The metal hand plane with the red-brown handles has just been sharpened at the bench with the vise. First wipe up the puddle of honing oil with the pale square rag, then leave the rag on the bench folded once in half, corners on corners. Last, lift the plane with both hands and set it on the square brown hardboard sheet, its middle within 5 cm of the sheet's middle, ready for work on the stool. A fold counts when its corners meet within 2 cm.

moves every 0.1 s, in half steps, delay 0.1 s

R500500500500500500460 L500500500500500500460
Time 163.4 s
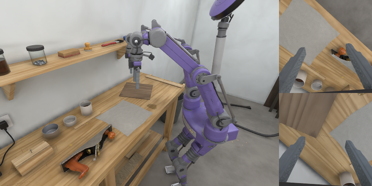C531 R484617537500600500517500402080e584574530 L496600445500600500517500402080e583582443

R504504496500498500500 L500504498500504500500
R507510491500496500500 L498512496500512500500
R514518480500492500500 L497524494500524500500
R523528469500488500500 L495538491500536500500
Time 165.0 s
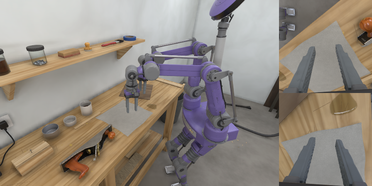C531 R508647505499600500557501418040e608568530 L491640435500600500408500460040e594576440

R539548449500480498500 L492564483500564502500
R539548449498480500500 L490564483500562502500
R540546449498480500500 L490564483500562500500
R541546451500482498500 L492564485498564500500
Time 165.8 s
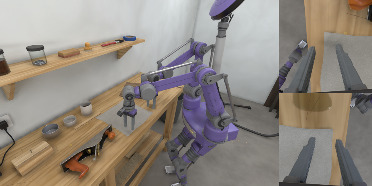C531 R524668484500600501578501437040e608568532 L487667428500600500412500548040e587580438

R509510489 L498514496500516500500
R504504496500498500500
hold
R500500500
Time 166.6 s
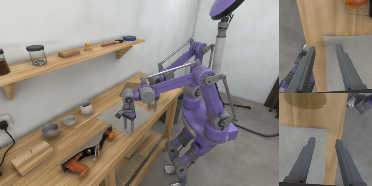C531 R527671481500600500580500441040e607569532 L486671427500600500420500560040e586581438

R504534502 L500532496
R502534502 L498532498
R500528502 L498528498
R500520500 L500522500
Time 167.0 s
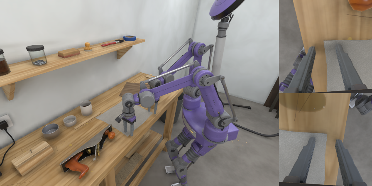C531 R527678482500600500580500441040e605569530 L486678426500600500420500559040e584582438

R502514500 L500514500
R500508500 L500508500
hold
hold
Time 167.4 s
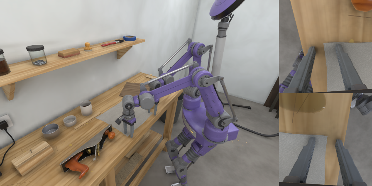C531 R527680482499600500580501441040e603569529 L486680426500600500420500559040e583583437

R500502500500500498460 L500502500500500500460
hold
hold
hold
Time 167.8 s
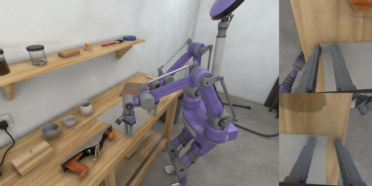C531 R527680482500600500580500441032e603569529 L486680426499600500420499560015e583583437

hold
hold
hold
hold
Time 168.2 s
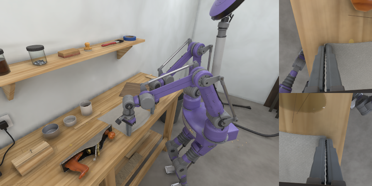C531 R527680482500600500580500441002e603569529 L486680426499600500420499560002e583583437

hold
hold
R500492500 L500492500
R502480502 L502480500
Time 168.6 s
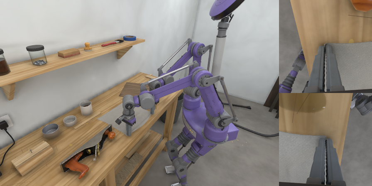C531 R527680482500600500580500441002e603569529 L486680426499600500420499560002e583583437

R509462505500498500500 L512462503500498498500
R515446510500496500500 L527446505500496500500
R526432517500492500500 L546432511500492500500
R539426524500490500500 L560424515500490500500
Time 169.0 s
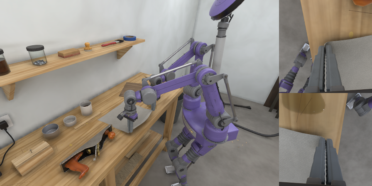C531 R529671483500600500582500442002e609568532 L490671427500600500418500558002e587580438

R548424529500488500500 L574422518500488500500
R552424532500486500500 L583422519500486500500
R554424534500484500500 L587424520500484498500
R554424536500484500500 L587424520500484498500
